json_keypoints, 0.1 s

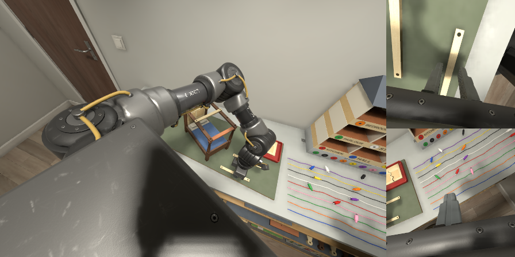R 488 -321 1095, 57 6 -82, 9 -100 -1, 0. L 429 73 839, 0 0 -100, -95 -31 0, 30. Base. Head 46 53. Camera 101 53 1533, 42 43 -80, 72 -69 0
{"right": {"points": [419.4, -328.1, 1193.2, 487.0, -310.9, 1095.1, 488.9, -330.8, 1094.9]}, "left": {"points": [429.6, 72.5, 958.7, 405.6, 64.9, 838.8, 452.9, 80.1, 838.7]}, "base": [0.0, 0.0, 0.000], "head": [0.804, 0.926]}

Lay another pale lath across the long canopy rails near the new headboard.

{"right": {"points": [419.7, -327.6, 1193.3, 487.3, -310.4, 1095.1, 489.2, -330.5, 1095.0]}, "left": {"points": [430.0, 72.6, 945.4, 406.1, 64.9, 825.4, 453.5, 80.1, 825.3]}}
